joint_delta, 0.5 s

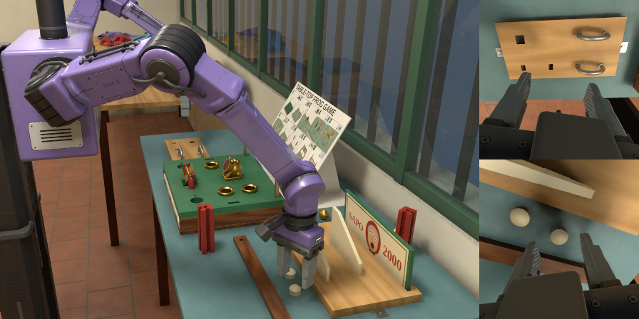R joints 122 38 4 84 -25 -46 -21, 509 -446 46, 0 0 -100, 52 -85 0, 52. L joints 166 56 -4 122 -50 -68 36, 401 370 172, 0 0 -100, -20 -98 0, 69. Torso joints 786. Base. Camera 193 -1231 653, 22 90 -38, 97 -24 0

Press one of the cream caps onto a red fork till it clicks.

R447497517473498526488500 B500500500
